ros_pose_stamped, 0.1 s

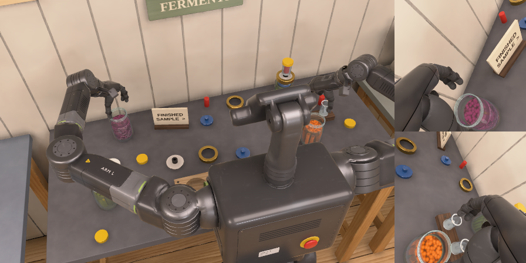R 414 -332 184, 0 0 -100, 70 71 0, 80, tips 15 -1 124, 24 94 125, 6 94 125, -10 41 66, -21 39 59. L 606 353 180, -1 0 -100, -78 63 1, 80, tips 15 1 125, 24 -94 126, 6 -94 125, -10 -40 66, -21 -39 60. Base. Camera -426 250 1134, 65 -12 -75, -23 -97 -5
right_pose: {position: {x: 0.4136, y: -0.3318, z: 0.1842}, orientation: {x: 0.379, y: 0.925, z: -0.001, w: 0.000}}
right_gripper: {position: 0.0799}
right_thumb: {thumb_x: 0.0152, thumb_y: -0.0008, thumb_z: 0.1242}
right_index: {index_x: 0.0239, index_y: 0.0937, index_z: 0.1255}
right_middle: {middle_x: 0.0061, middle_y: 0.0944, middle_z: 0.1253}
right_ring: {ring_x: -0.0101, ring_y: 0.0407, ring_z: 0.0662}
right_little: {little_x: -0.0214, little_y: 0.0390, little_z: 0.0593}
left_pose: {position: {x: 0.6060, y: 0.3533, z: 0.1799}, orientation: {x: 0.431, y: -0.902, z: -0.002, w: 0.002}}
left_gripper: {position: 0.0800}
left_thumb: {thumb_x: 0.0151, thumb_y: 0.0006, thumb_z: 0.1248}
left_index: {index_x: 0.0238, index_y: -0.0943, index_z: 0.1255}
left_middle: {middle_x: 0.0063, middle_y: -0.0944, middle_z: 0.1253}
left_ring: {ring_x: -0.0097, ring_y: -0.0405, ring_z: 0.0659}
left_little: {little_x: -0.0208, little_y: -0.0389, little_z: 0.0596}
base: {forward: 0.0000, left: 0.0000, turn_left: 0.000}

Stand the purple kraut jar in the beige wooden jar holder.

right_pose: {position: {x: 0.4029, y: -0.3391, z: 0.1570}, orientation: {x: 0.335, y: 0.942, z: -0.001, w: 0.000}}
right_gripper: {position: 0.0802}
right_thumb: {thumb_x: 0.0153, thumb_y: -0.0011, thumb_z: 0.1242}
right_index: {index_x: 0.0239, index_y: 0.0939, index_z: 0.1255}
right_middle: {middle_x: 0.0061, middle_y: 0.0947, middle_z: 0.1253}
right_ring: {ring_x: -0.0103, ring_y: 0.0402, ring_z: 0.0661}
right_little: {little_x: -0.0211, little_y: 0.0389, little_z: 0.0591}
left_pose: {position: {x: 0.6274, y: 0.3592, z: 0.1576}, orientation: {x: 0.391, y: -0.920, z: -0.001, w: -0.001}}
left_gripper: {position: 0.0803}
left_thumb: {thumb_x: 0.0152, thumb_y: 0.0010, thumb_z: 0.1248}
left_index: {index_x: 0.0238, index_y: -0.0945, index_z: 0.1255}
left_ring: {ring_x: -0.0097, ring_y: -0.0405, ring_z: 0.0656}
left_little: {little_x: -0.0207, little_y: -0.0386, little_z: 0.0592}
base: {forward: 0.0001, left: 0.0001, turn_left: 0.000}
